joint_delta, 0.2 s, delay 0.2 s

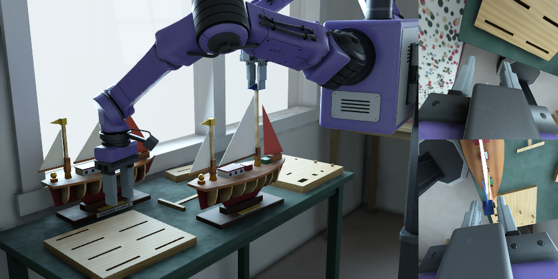R joints 158 8 31 111 -4 -66 -19, 433 -100 398, 0 -2 -100, 97 -23 0, 30. L joints 136 62 13 92 -49 -67 30, 477 480 212, 0 0 -100, 4 -100 0, 45. Torso joints 832. Base. Camera -268 1235 598, 53 -81 -24, -84 -55 -2

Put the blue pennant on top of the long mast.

R518508505490520464506499 L502501499501499500501500
